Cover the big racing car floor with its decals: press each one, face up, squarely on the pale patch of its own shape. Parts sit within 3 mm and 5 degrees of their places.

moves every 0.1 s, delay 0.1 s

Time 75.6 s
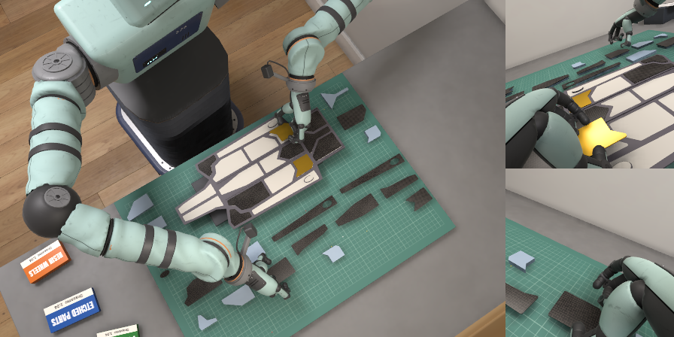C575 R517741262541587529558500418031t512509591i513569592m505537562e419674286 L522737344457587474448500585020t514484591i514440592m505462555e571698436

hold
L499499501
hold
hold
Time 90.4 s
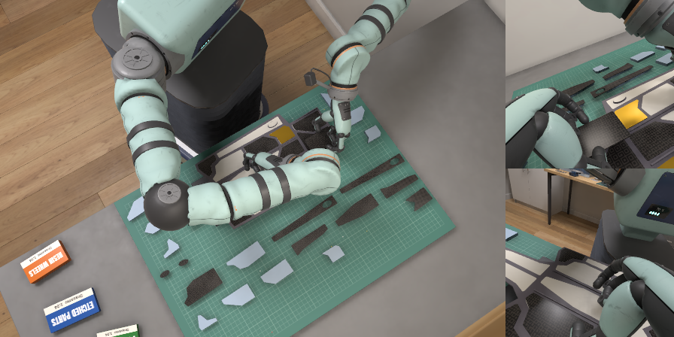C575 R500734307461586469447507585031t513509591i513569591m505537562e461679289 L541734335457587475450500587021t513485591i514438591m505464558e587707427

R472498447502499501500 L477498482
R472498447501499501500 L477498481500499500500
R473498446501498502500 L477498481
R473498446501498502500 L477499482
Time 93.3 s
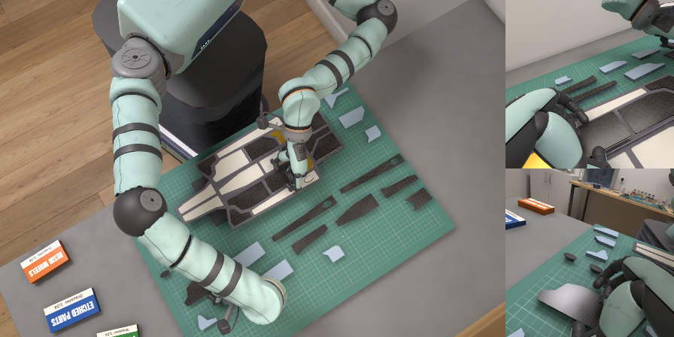C575 R475747256458587473445500583031t513509591i513569591m505537562e454680288 L519740316458587473447500585021t513485591i514438591m505464558e574711404

hold
L500498502
hold
L500498502
hold
Lt501498499
hold
Rt501505499i501495500 Lt500499500i500502500
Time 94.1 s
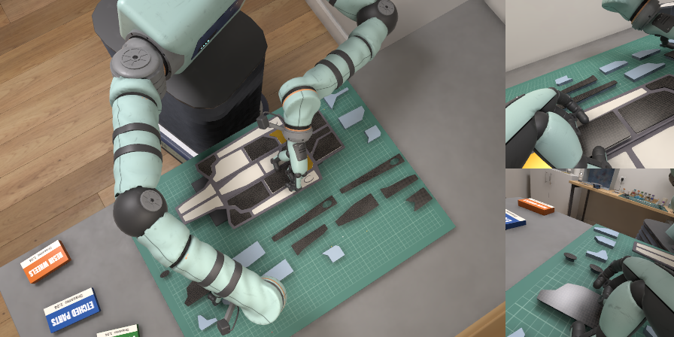C575 R475747256458587473445500583031t513509591i513569591m505537562e454680288 L519740316458587473447500585021t514485591i514438591m505464558e574711405

Lt499500500i500500501
Rt501505500i501495500 Lt499501500i500499500
Rt500504500i500495500 Lt499502500i500498500
Ri500496500 Lt500503500i500497499
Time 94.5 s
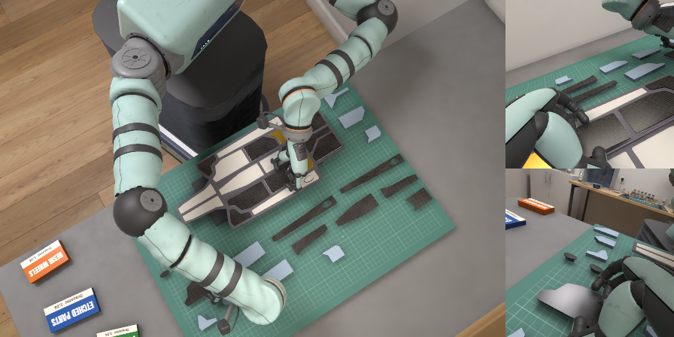C575 R475747256458587473445500583023t514514590i514563591m505537562e454680288 L519740316458587473447500585023t513485591i514437592m505464558e574711405

Rt500498500i500499500 Lt498505500i499494499m500500502
Rt499501499i500497499m500500499 Li499495500m500500503
Rt500502500i501496499m500500497 Lt500502500m500500504
Rt500503500 Lt501501500
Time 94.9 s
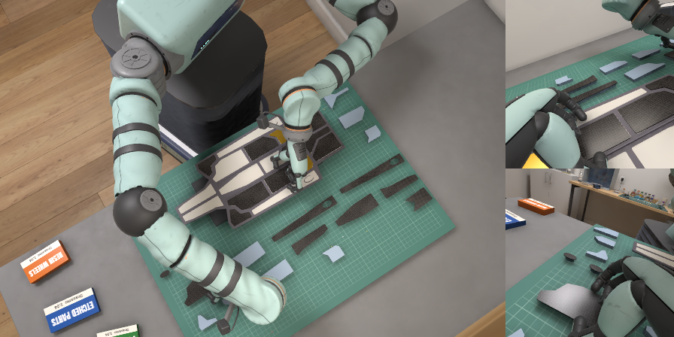C575 R475747256458587473445500583023t513514590i514563591m505537561e454680288 L519740316458587473447500585030t512490591i513431591m505464560e574711405

Ri501495499m500500497
R499497502t500504499m500500497 L496496508502500502500
R499495502 L489490519507500505500
R499489502m500500497 L488491520508500505500
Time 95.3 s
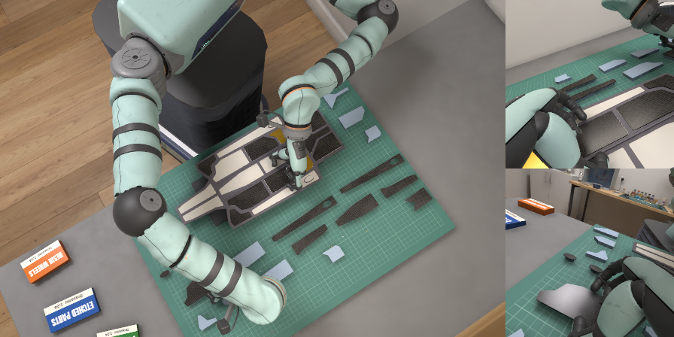C575 R475746256458587473444500583023t514514591i514563592m505537557e454680288 L517739320454586477447494585030t513490591i513431592m505464562e574709405

R499481502 L493500511504500503500
R501476506 L498507504
R503474513 L500508502
R505478523 L500506501
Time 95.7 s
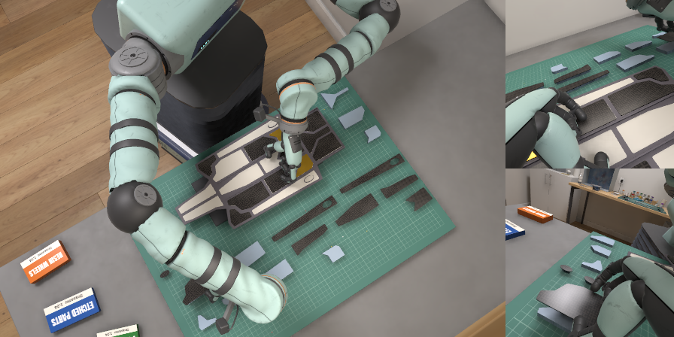C575 R475737258459587472444500583023t514514591i514563592m505537555e452674289 L516740322452586480447490584030t513490591i513432591m505464562e575709406

R506486535500501501500
R508493542 L499498502
R510497545 L499488502
R510499545501502500500m500501499 L506482501
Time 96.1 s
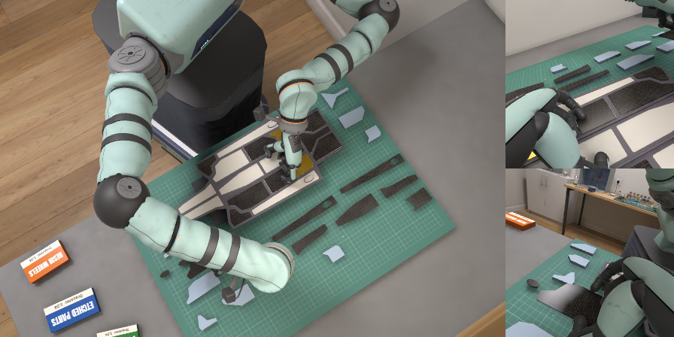C575 R479734275458586472445500583023t514514591i514563592m505537555e448671290 L515739322452586480447490584030t513490591i513431591m505464562e575708405

R509498545 L516482501
R508498546 L532488501498501499500
R509499546e503514495 L550494500497502498500
R510500546e508515495 L562498500497502498500
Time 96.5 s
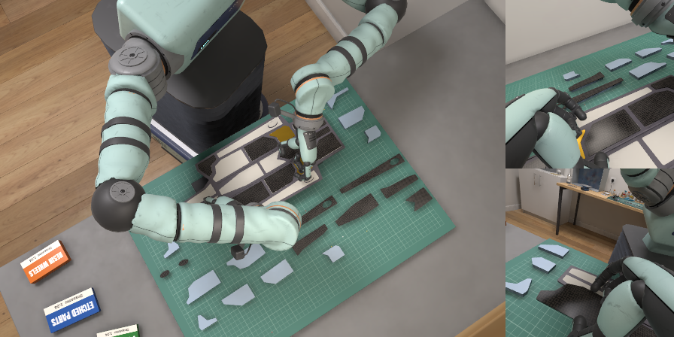C575 R483734294458586472446500584023t514514591i514563592m505538554e447675288 L529734322453586479448493585030t513490591i513431592m505464562e580707412

R510500545501502500500 L565499500497501498500
R509499545 L565498499497501498500
R509499546 L564498499497502497500
R508501543 L559502500497502497500
